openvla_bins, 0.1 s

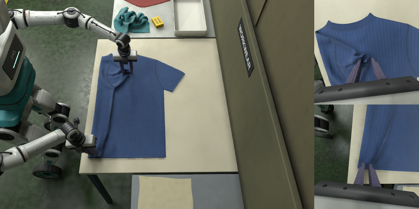R -316 243 1356, 19 51 84, 98 -11 -16, 15. L -175 -193 1617, 0 52 86, 100 -1 1, 37. Base. Camera 1310, 0 -52 -85

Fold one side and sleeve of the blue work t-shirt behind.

128 129 129 128 128 128 29 128 128 129 128 128 128 74 128 128 128
